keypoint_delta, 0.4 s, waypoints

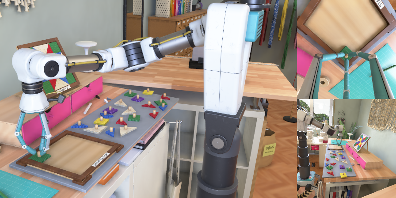R -331 526 876, 1 100 0, -15 0 -99, 16, tips 0 -14 198, 12 7 198, -13 8 198. Base. Camera 572, 1 36 93, 100 -4 0

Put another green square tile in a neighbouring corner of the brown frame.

R541470548501501511499501490t500495501i505503502m495503502 B500500500
